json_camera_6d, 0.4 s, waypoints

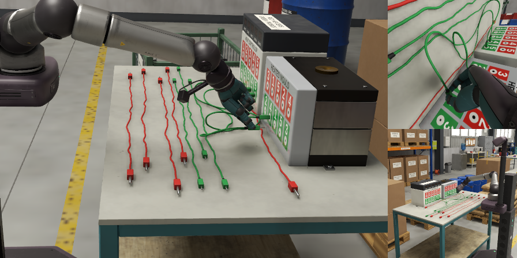R 147 -10 1472, 66 75 4, -3 -3 100, 0, tips 15 36 123, 16 57 125, 7 45 63, -10 43 56, -22 42 51. Base. Camera 574, 5 -93 -36
{"arm": {"position": [0.147, -0.010, 1.472], "rotation": [-0.754, 0.657, -0.004, -0.028, -0.027, 0.999], "gripper": 0.000, "thumb": [0.015, 0.036, 0.123], "index": [0.016, 0.057, 0.125], "middle": [0.007, 0.045, 0.063], "ring": [-0.010, 0.043, 0.056], "little": [-0.022, 0.042, 0.051]}, "base": [0.000, 0.000, 0.000]}

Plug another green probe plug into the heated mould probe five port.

{"arm": {"position": [0.179, 0.003, 1.477], "rotation": [-0.730, 0.681, -0.059, -0.101, -0.023, 0.995], "gripper": 0.000, "thumb": [0.017, 0.043, 0.122], "index": [0.017, 0.050, 0.123], "middle": [0.007, 0.045, 0.063], "ring": [-0.010, 0.043, 0.056], "little": [-0.021, 0.041, 0.051]}, "base": [0.000, 0.000, 0.000]}
